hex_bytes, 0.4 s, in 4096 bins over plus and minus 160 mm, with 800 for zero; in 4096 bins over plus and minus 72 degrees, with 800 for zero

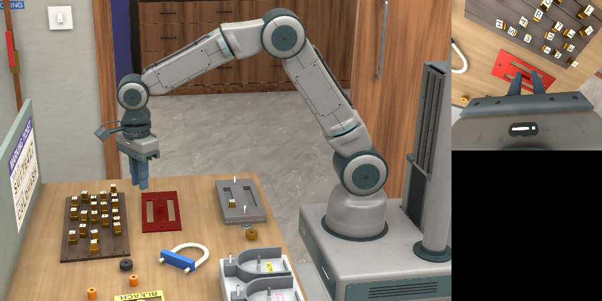R -204 646 1343, 1 100 1, -67 0 74, 21. Base. Camera 737, 0 39 92, 100 0 0

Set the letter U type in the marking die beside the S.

B41A5E8B7802805A0ECEE800800800
